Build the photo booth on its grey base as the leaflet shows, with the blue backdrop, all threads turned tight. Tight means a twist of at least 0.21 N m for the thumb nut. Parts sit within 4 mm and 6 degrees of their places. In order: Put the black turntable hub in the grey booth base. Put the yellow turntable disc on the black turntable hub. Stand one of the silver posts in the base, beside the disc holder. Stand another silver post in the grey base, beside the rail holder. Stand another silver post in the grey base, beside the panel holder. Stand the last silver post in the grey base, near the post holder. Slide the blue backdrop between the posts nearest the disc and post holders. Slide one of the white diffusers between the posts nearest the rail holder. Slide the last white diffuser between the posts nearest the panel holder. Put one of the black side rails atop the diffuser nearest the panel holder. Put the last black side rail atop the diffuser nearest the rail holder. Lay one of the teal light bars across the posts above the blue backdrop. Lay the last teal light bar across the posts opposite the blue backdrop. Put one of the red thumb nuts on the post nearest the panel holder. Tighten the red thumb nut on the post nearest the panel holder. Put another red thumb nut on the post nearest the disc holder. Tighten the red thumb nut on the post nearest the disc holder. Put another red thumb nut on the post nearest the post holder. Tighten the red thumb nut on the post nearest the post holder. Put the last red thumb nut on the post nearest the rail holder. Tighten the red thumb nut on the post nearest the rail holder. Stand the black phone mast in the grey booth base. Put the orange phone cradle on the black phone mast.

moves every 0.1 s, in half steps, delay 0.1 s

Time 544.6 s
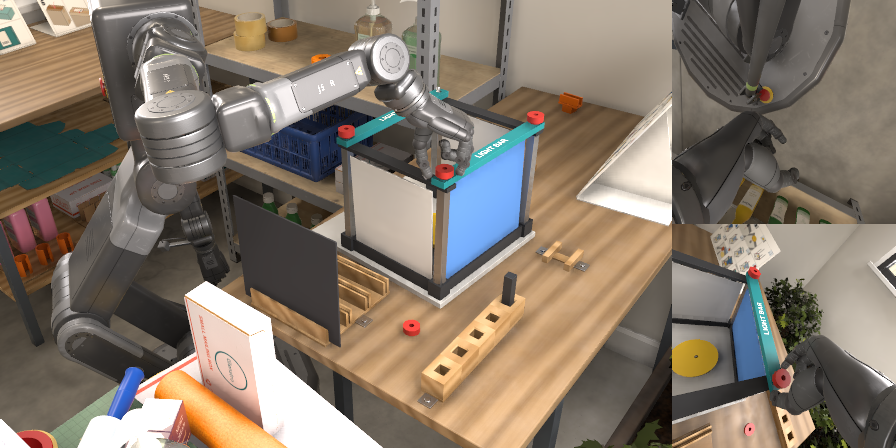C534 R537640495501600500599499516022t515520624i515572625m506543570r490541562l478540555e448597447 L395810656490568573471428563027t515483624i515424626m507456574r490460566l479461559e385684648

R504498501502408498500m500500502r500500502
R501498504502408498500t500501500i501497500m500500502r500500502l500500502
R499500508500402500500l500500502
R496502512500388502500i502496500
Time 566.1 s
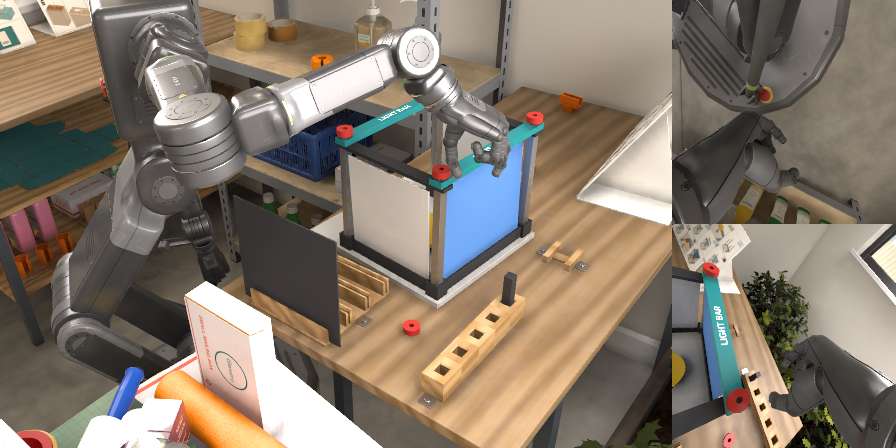C534 R548636483502600500600498500027t515517624i515576625m506543574r490540566l478539560e453599449 L396810656490568573471428563027t515483624i515424626m507456574r490460566l479461559e384684648

R500534486500458500500
R495534489500458500500
R491534493500458500500
R489536494500458500500
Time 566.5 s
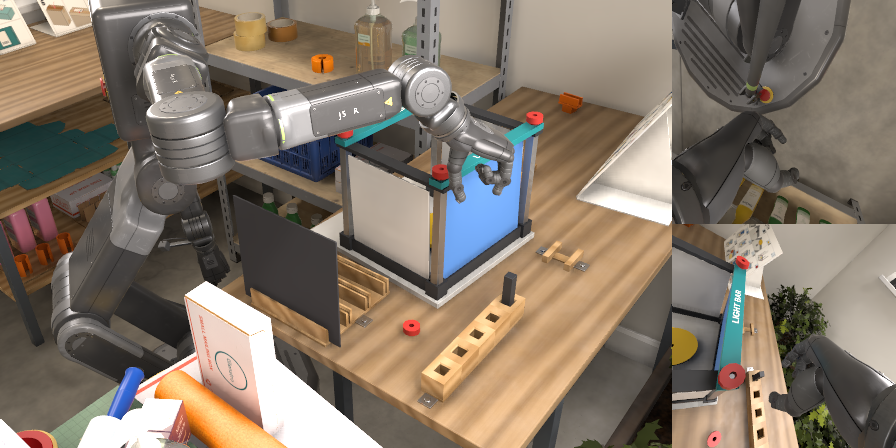C534 R548643480501600501596498528027t515517624i515576625m506543574r490540566l478539560e451598448 L396810656490568573471428563027t515483624i515424626m507456574r490460566l479461559e384684648

R485538494498458500500
R483540494498460500500
R478542495500458500500
R478544497500458500500
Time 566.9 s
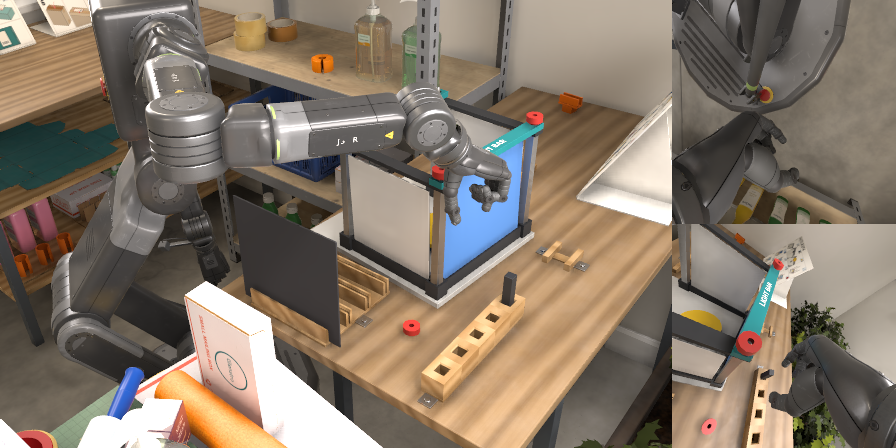C534 R545650478501600501584499554027t515517624i515576625m506543574r490540566l478539560e450597448 L396810656490568573471428563027t515483624i515424626m507456574r490460566l479461559e384684648

R476546499500458502500
R474546499498458502500
R474546497498458502500
R474544497500458500500
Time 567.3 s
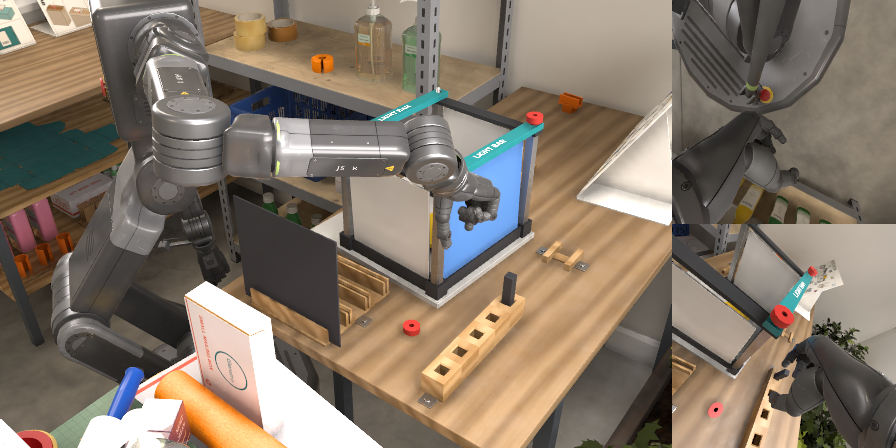C534 R540660477501600501566499575027t515517624i515576625m506543574r490540566l478539560e451599448 L396810656490568573471428563027t515483624i515424626m507456574r490460566l479461559e384684648

R476544499500458500500
R476544497500460500500
R476544497498460500500
R474546497498458502500
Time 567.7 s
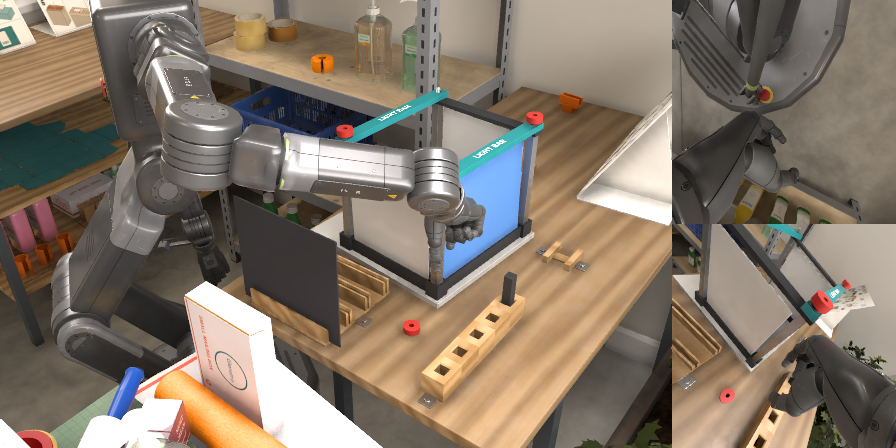C534 R535669476500600501542499591027t515517624i515576625m506543574r490540566l478539560e454601449 L396810656490568573471428563027t515483624i515424626m507456574r490460566l479461559e384684648

R474546499498458502500
R474546499500458502500
R476544497500460500500
R474544497500458500500
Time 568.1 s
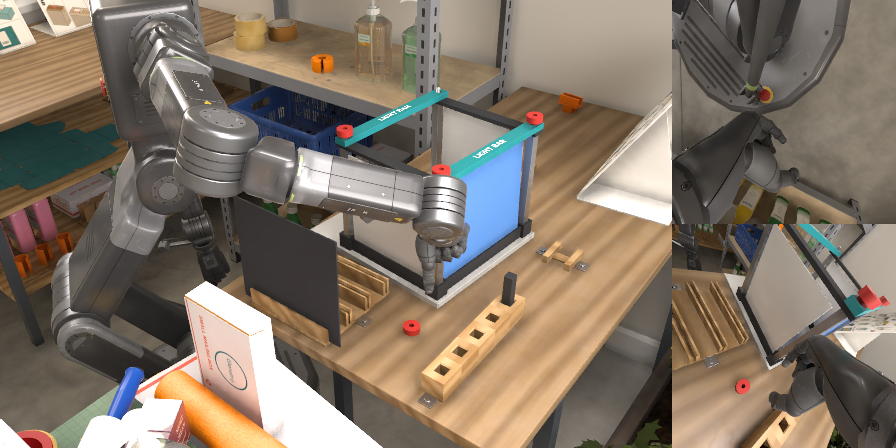C534 R529678475500600500515500599027t515517624i515576625m506543574r490540566l478539560e458604450 L396810656490568573471428563027t515483624i515424626m507456574r490460566l479461559e384684648

R476544497498460500500
R480542499498464500500
R488540500498474502500
R492540501
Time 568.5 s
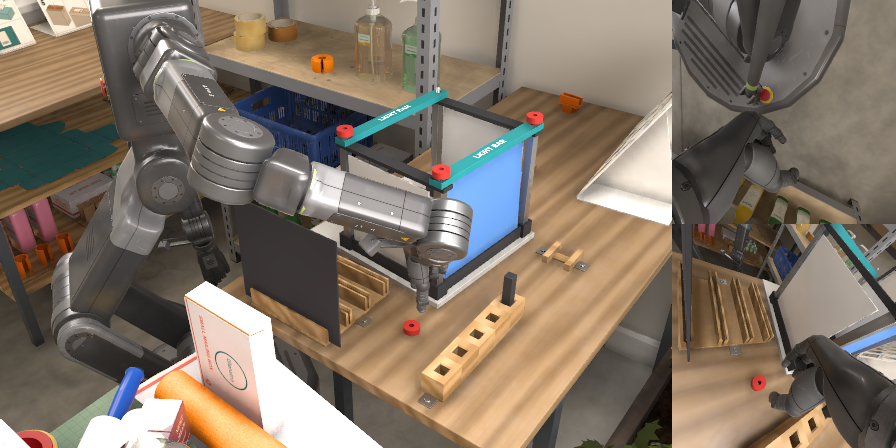C534 R524687474500600500488500599027t515517624i515576625m506543574r490540566l478539560e462608452 L396810656490568573471428563027t515483624i515424626m507456574r490460566l479461559e384684648

R496534501
R498518500500500500500
hold
hold
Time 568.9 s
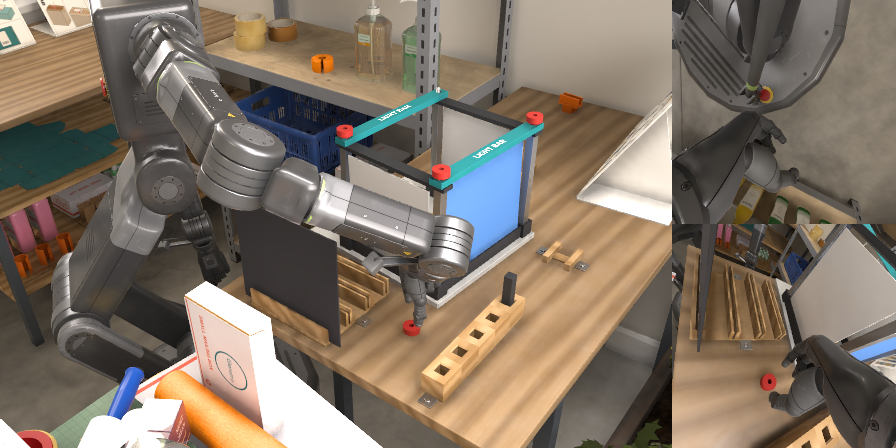C534 R523694474499600500482500598027t515517624i515576625m506543574r490540566l478539560e464611453 L396810656490568573471428563027t515483624i515424626m507456574r490460566l479461559e384684648

R501498504
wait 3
R502512502
R500524502
R500534502
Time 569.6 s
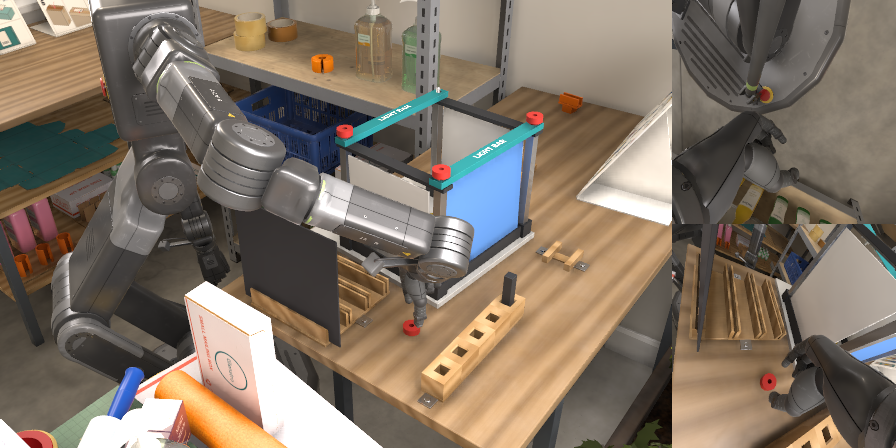C534 R523694474500600500482500598027t515517624i515576625m506543574r490540566l478539560e464611453 L396810656490568573471428563027t515483624i515424626m507456574r490460566l479461559e384684648

R500534500t500503500i500497500
R500532502500502498500t500505500i500495500
R500528502t500505500i500495500
R500516502t500504500i500495500
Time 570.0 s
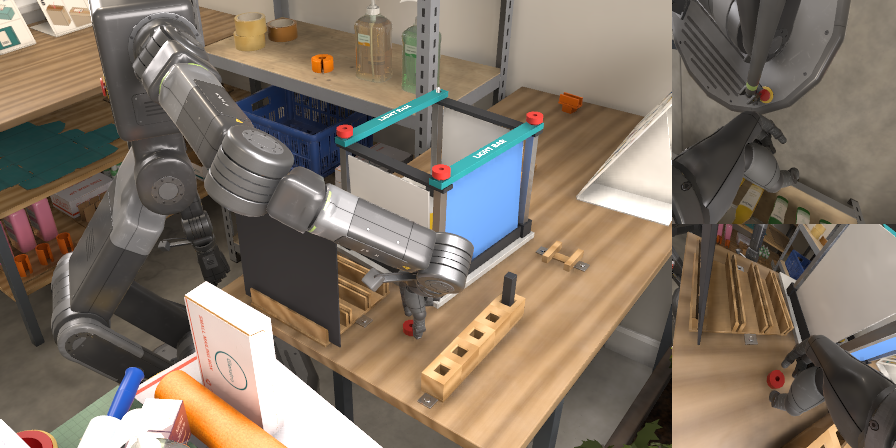C534 R523701474500600500483500598024t515520624i515574625m506543574r490540566l478539560e466614455 L396810656490568573471428563027t515483624i515424626m507456574r490460566l479461559e384684648

Rt500504500i500495500
Ri500495500
Rt500504500i500495500
Rt500504500i500495500
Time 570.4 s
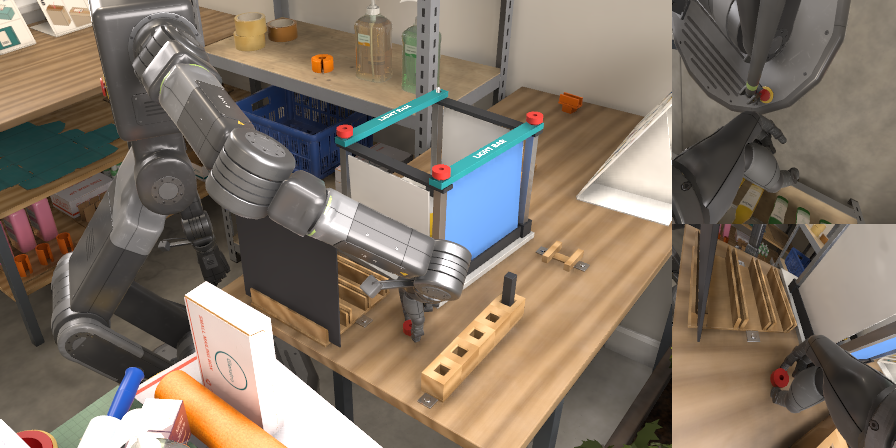C534 R523703474501600500483500599016t515525624i515568626m506543574r490540566l478539560e466615455 L396810656490568573471428563027t515483624i515424626m507456574r490460566l479461559e384684648

Rt499500500i500498500
Rt500505499i501493498r500500499l501500499
Rt501510497i502488496m500500497r500500497l501500497
Rt502514496i502486496
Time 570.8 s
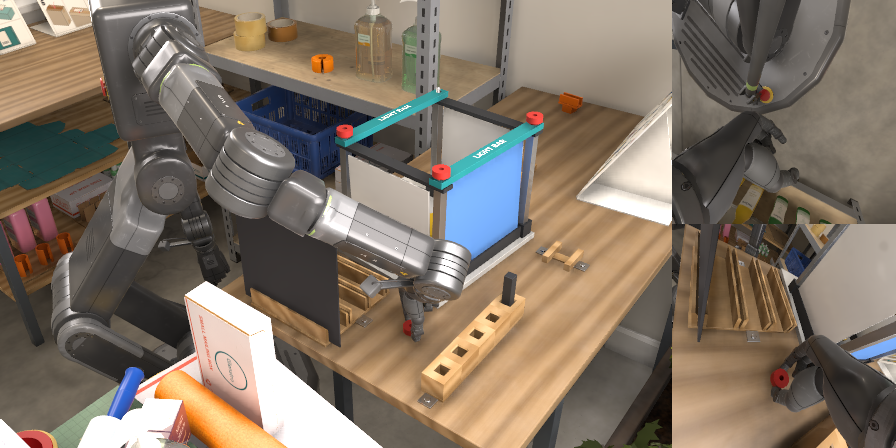C534 R523703474501600500483500599014t515525624i515566626m506543574r490540566l478539560e466615455 L396810656490568573471428563027t515483624i515424626m507456574r490460566l479461559e384684648

Rt501514496m500500497r500500497l501500497
Rt501515496m500500497r500500497l501500497
Rt501514497m500500497
Ri502486496m500500497r500500497l500500498
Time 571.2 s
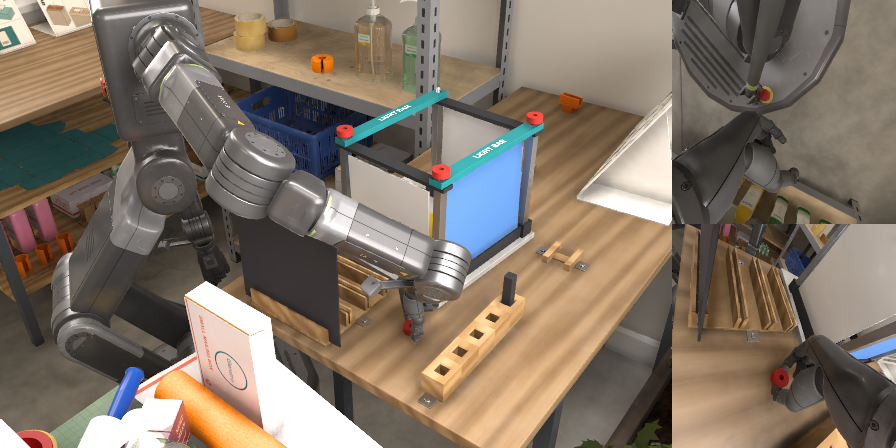C534 R523703474501600500483500599012t516527624i516565625m507543570r491540562l479539556e466615455 L396810656490568573471428563027t515483624i515424626m507456574r490460566l479461559e384684648

R502484502
R502456502m500500497r499500497l500500498
R502422502
R502396502m500500497r500501498l500501498
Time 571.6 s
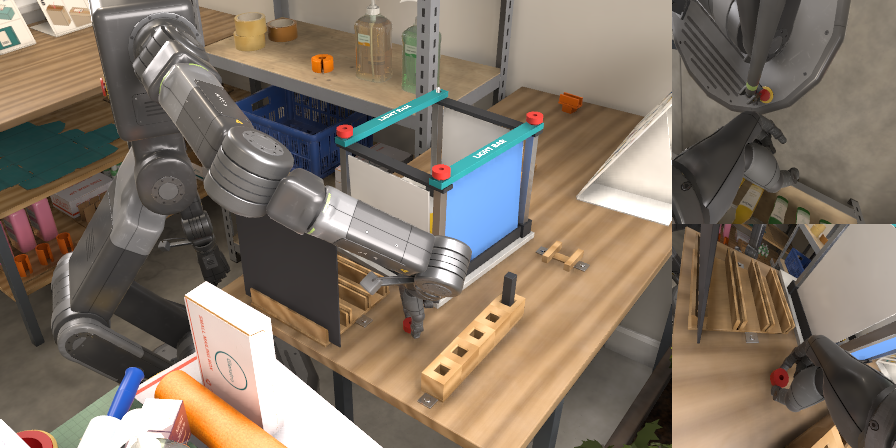C534 R523700474501600500483500599012t516527624i516565625m507544567r490540559l479539553e465614454 L396810656490568573471428563027t515483624i515424626m507456574r490460566l479461559e384684648

R500384502
R500378502
R500380502m500501499r499501499l500501499
R502380502
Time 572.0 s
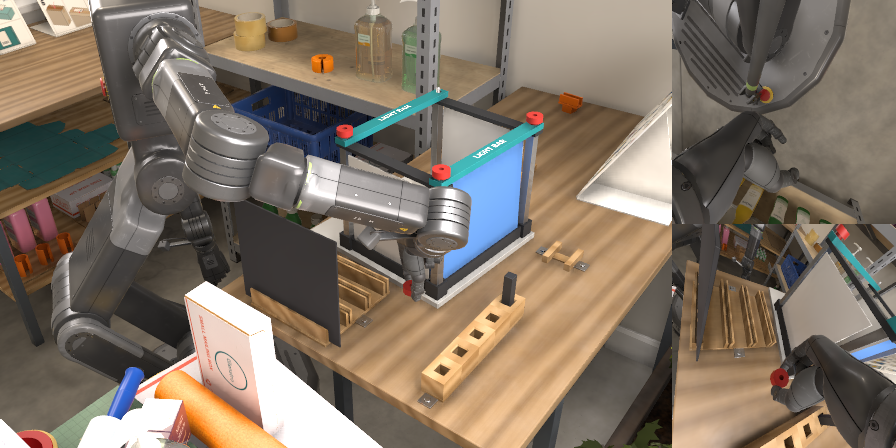C534 R523679474501600500483500599012t516527624i516565625m507544564r491541557l479540552e459605451 L396810656490568573471428563027t515483624i515424626m507456574r490460566l479461559e384684648

R501380504
R503380506r500502499l500501500
R504382515
R506388531
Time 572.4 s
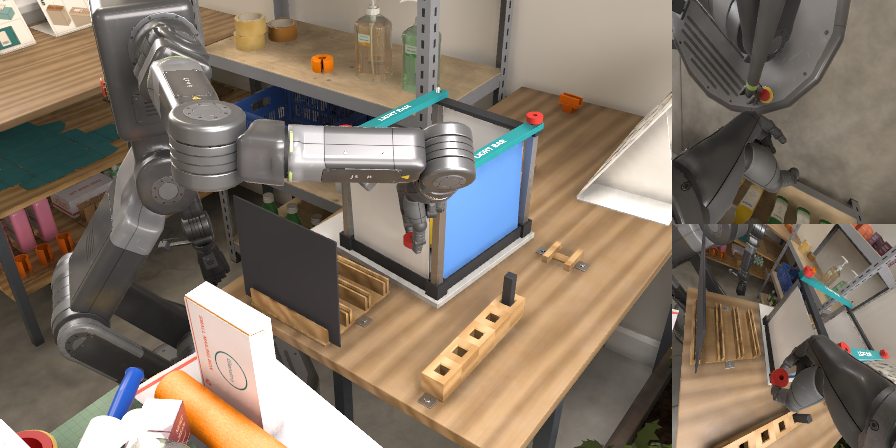C534 R523655474501600500483500599013t516527624i516565625m507545563r490542556l478541551e455601449 L396810656490568573471428563027t515483624i515424626m507456574r490460566l479461559e384684648

R513402556
R517422581
R523446602
R525470612e550516521
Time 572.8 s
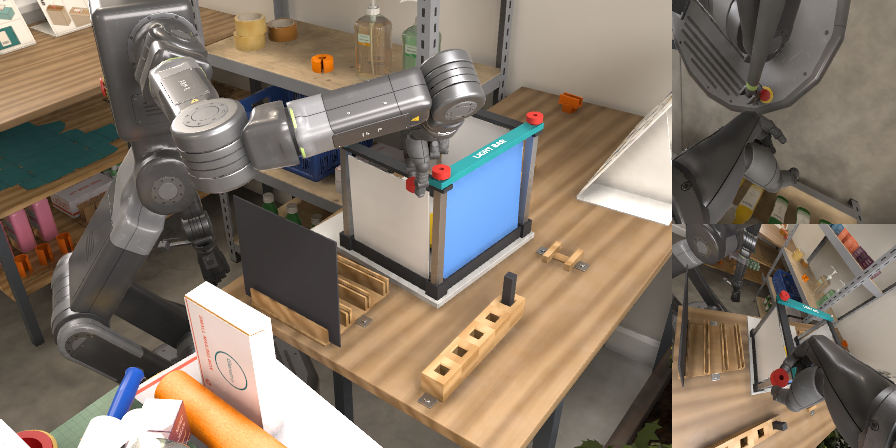C534 R525636483501600500483500599013t516527624i516565625m507545563r490543556l478542551e459602451 L396810656490568573471428563027t515483624i515424626m507456574r490460566l479461559e384684648

R526488621e553512527 Le500500500
R526496621e553510529
R524500620
R524498620
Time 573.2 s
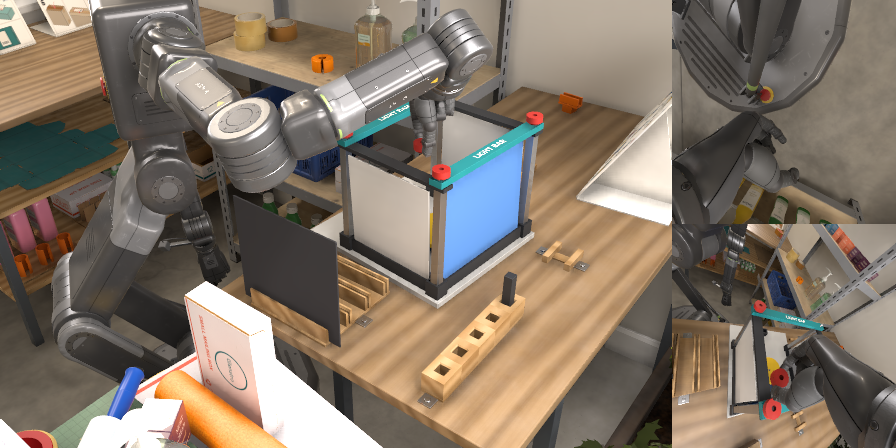C534 R530632505500600500483500599013t516527624i516565625m507545563r490543556l478542551e470605456 L396810656490568573471428563027t515483624i515424626m507456574r490460566l479461559e385684648

R524500620
R526498621
R527498619
R525498618
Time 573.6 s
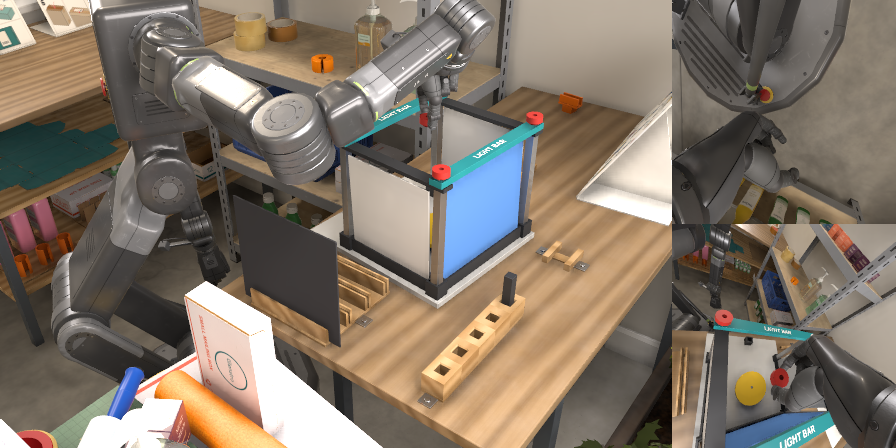C534 R534632529500600500483500599013t516527624i516565625m507545563r490543556l478542551e483608466 L396810656490568573471428563027t515483624i515424626m507456574r490460566l479461559e384684648

R525500618e560502568
R524500620
R524498620
R525498618
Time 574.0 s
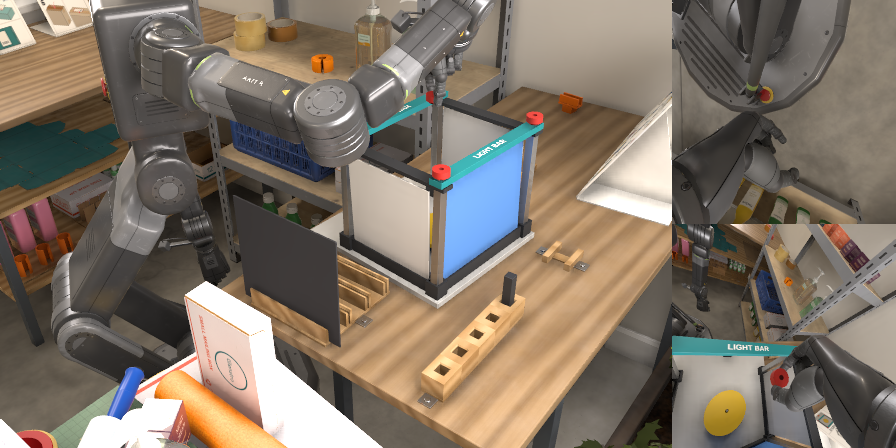C534 R540632552500600500483500599013t516527624i516565625m507545563r490543556l478542551e495609480 L396810656490568573471428563027t515483624i515424626m507456574r490460566l479461559e384684649

R522500608
R520502595
R515508571
R508520543
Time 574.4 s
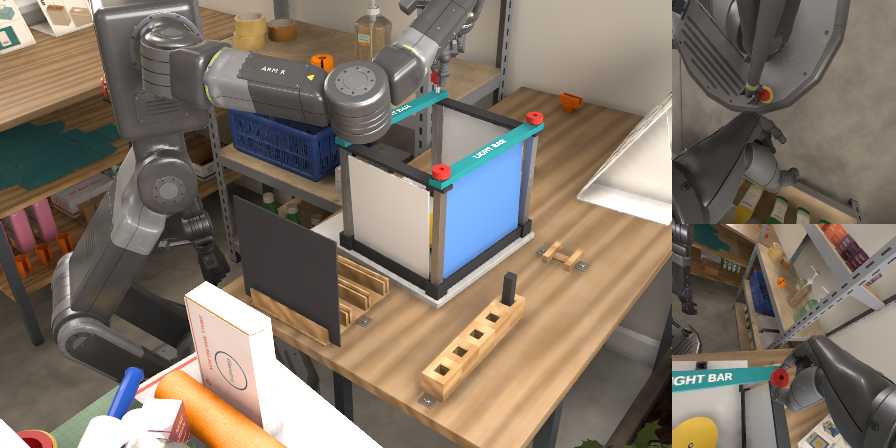C534 R544632573500600500483500599013t516527624i516565625m507545563r490543556l478542551e504610496 L396810656490568573471428563027t515483624i515424626m507456574r490460566l479461559e384684649

R504522519
hold
hold
hold
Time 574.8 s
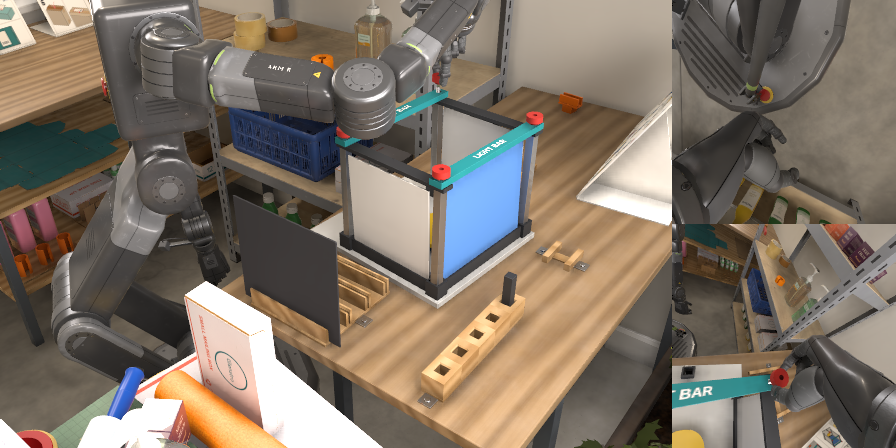C534 R545636579500600500483500599013t516527624i516565625m507545563r490543556l478542551e506611501 L396810656490568573471428563027t515483624i515424626m507456574r490460566l479461559e384684649

hold
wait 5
R498500500
R496502497
R496504497e497496492
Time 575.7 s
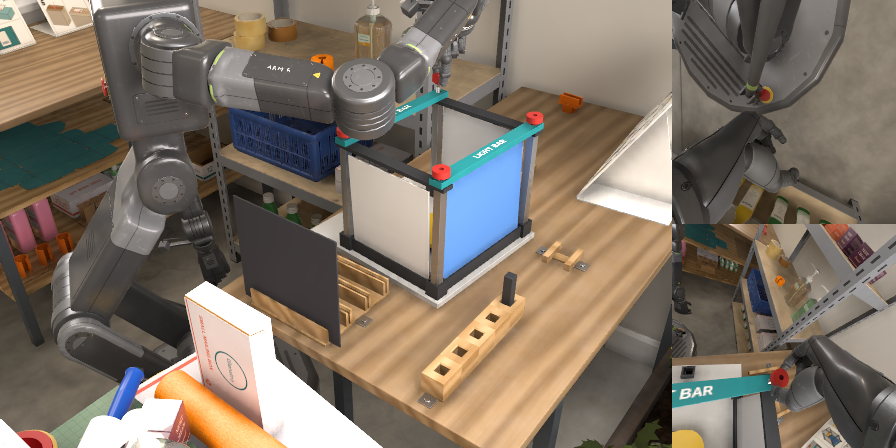C534 R545636579501600500483500599013t516527624i516565625m507545563r490543556l478542551e506611500 L396810656490568573471428563027t515483624i515424626m507456574r490460566l479461559e384684649

R498508500
R500510500
R500512502
R500510502
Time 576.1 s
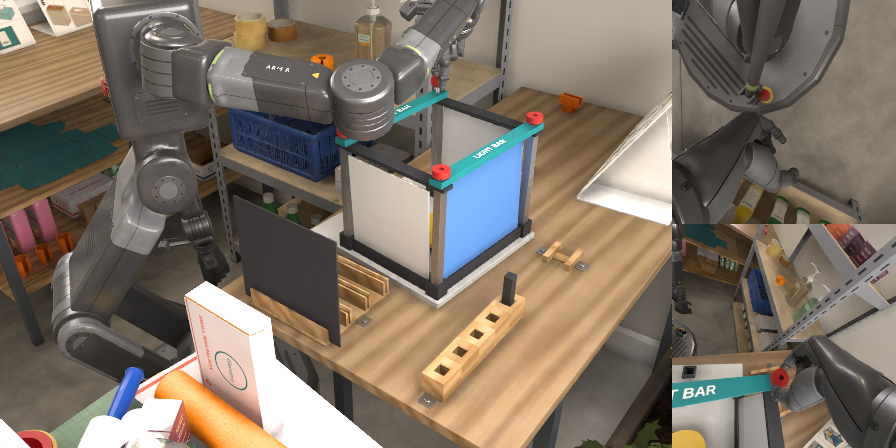C534 R545637579500600500483500599013t516527624i516565625m507545563r490543556l478542551e505611499 L396810656490568573471428563027t515483624i515424626m507456574r490460566l479461559e384684648

R500510502
R500508500
hold
hold
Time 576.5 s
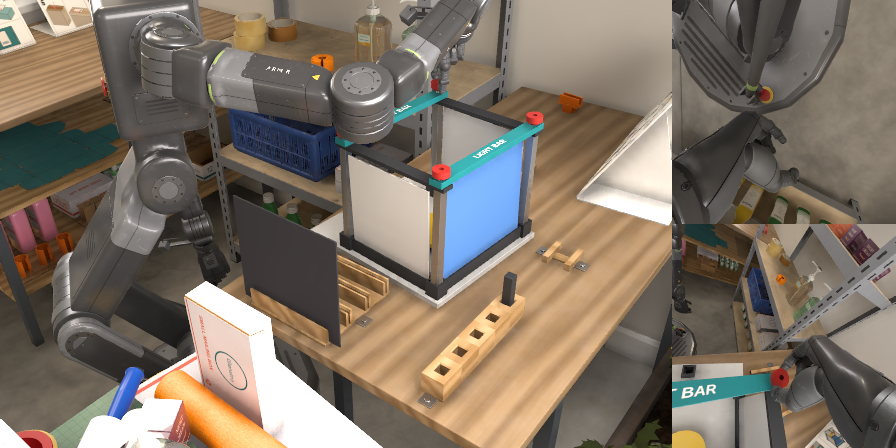C534 R545639579501600500483500599013t516527624i516565625m507545563r490543556l478542551e505612499 L396810656490568573471428563027t515483624i515424626m507456574r490460566l479461559e384684648

R500498502
hold
hold
R500500500
R500500500500504500500t501509498i501491498
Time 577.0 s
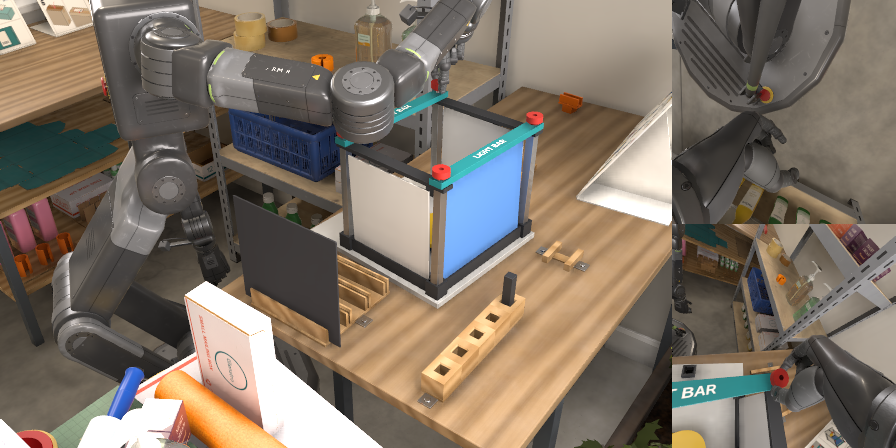C534 R545639579501600500483500599013t516527624i516565625m507545563r490543556l478542551e505612499 L396810656490568573471428563027t515483624i515424626m507456574r490460566l479461559e384684648

R500502500500514500500t500502500i500498500
R500504500500534500500t500501500i500499500
R500504500500564500500t500501500i500499500
R500504498498588500500
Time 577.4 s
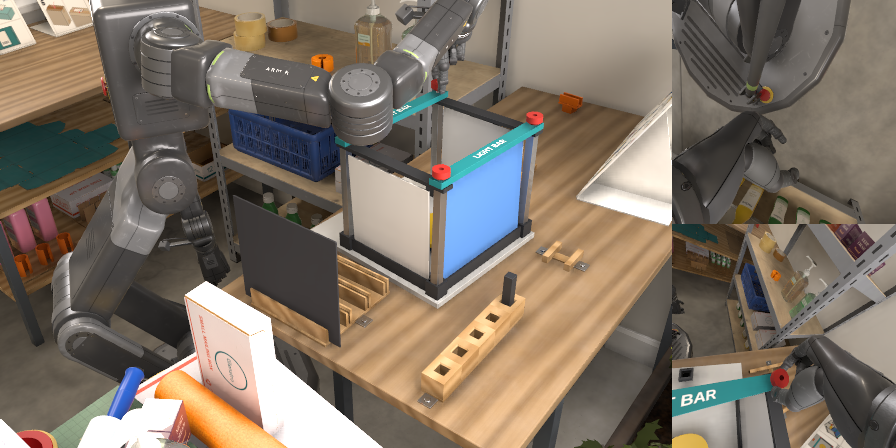C534 R545639579501600500493500600014t515526625i516566626m507545563r490543556l478542551e504612497 L396810656490568573471428563027t515483624i515424626m507456574r490460566l479461559e384684648

R500504498500600500500
R500502500500604498500
R500500500500604498500i500497499
R500498502500604500500t502502500e510484517
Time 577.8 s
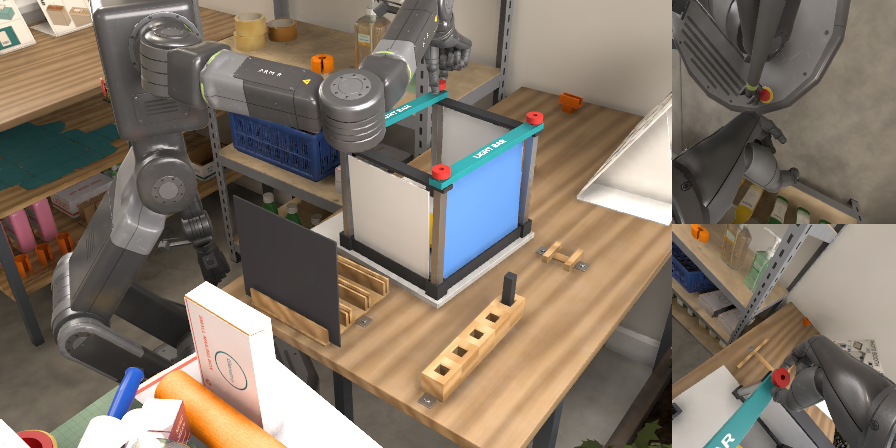C534 R545640578501600499554501584015t514526625i515567626m507545563r490543556l478542551e501610490 L396810656490568573471428563027t515483624i515424626m507456574r490460566l479461559e384684648

R502496502502602500500t502503499i500496499
R502498502500602498500t502503499
R500498502500604498500i501497499e527488568
R500498502500600500500t502499499i501502499
